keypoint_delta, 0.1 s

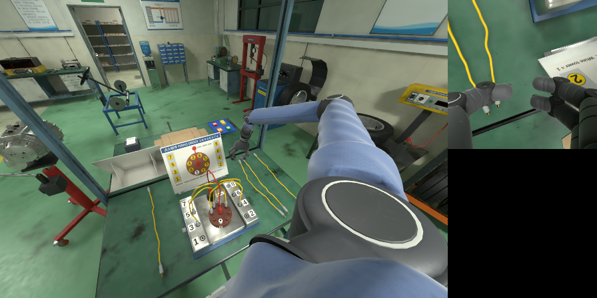R 101 791 831, -19 98 -2, -97 -19 -11, 25, tips 0 -25 159, 15 23 160, -15 23 160. Base. Head -40 39. Camera 1734, 0 64 77, 100 0 0

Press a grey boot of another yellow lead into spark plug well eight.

R463540523546496522539512502t500501500i500500500m500500500 B500500499 E501500
